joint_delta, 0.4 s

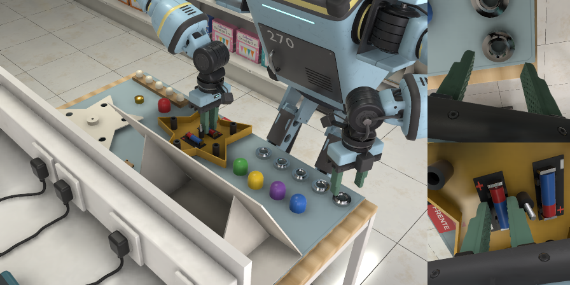R joints 132 19 -119 118 -92 62 8, 399 -57 33, 7 1 -100, 100 -2 7, 20. L joints 128 79 -110 131 86 -82 119, 363 356 64, 0 1 -100, -93 38 0, 54. Torso joints 415. Base. Camera 1117 694 809, -55 -56 -62, -71 71 -1

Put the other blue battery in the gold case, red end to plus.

R499502500498499499498497 B500500500
